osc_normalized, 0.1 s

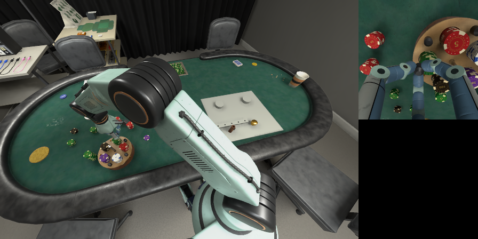R 459 356 897, 5 1 -100, -62 78 -3, 10, tips 0 -12 145, 13 7 146, -11 6 145. Base. Camera 38 179 1477, 51 -25 -83, -44 -90 0

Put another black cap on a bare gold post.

[0.016, 0.086, -0.006, 0.003, 0.002, 0.021, 0.88, 0.000, 0.000, 0.000, 0.000, 0.000, 0.000, 0.000, 0.000, 0.000, 0.000, 0.000, 0.000]
